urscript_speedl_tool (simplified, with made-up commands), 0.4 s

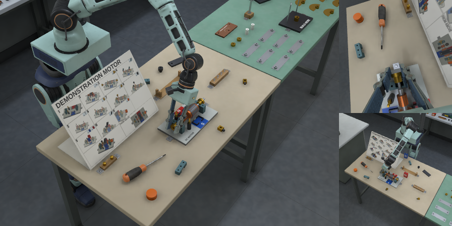R 16 1239 1167, -26 90 -34, -79 0 61, 29. Base. Camera 1301, 0 71 71, 100 0 0

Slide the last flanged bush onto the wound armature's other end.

speedl(in_tool([-0.003, 0.003, 0.004, 0.00, 0.00, 0.00]), a=5)
rq_move(205)
set_base([0.000, 0.000, 0.000])
